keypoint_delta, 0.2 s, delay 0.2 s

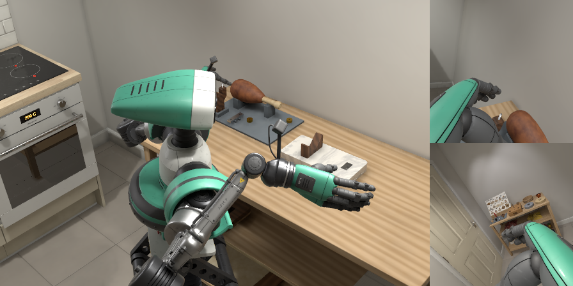R 255 790 998, 81 37 45, 51 -8 -86, 96, tips 15 -12 123, 21 106 124, 4 106 125, -13 107 122, -28 104 102. L -42 1102 2125, 66 53 53, 55 14 -82, 96, tips 15 12 123, 21 -106 124, 4 -106 125, -13 -107 122, -28 -104 102. Base. Camera 1325, -3 56 83, 100 6 0

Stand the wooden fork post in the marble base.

R500500500 L458503502498494521468521500t500500500i500500500m500500500 B500500500
